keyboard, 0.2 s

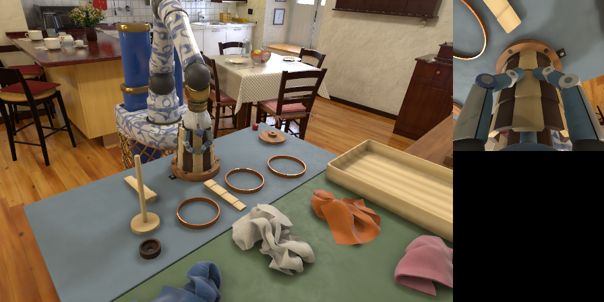R -80 471 859, -2 99 10, -94 -5 34, 16, tips 0 -16 147, 14 8 147, -14 8 148. Base. Camera 598, 2 49 87, 100 -4 0

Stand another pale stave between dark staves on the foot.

> a1 f3 w4 k2 x15
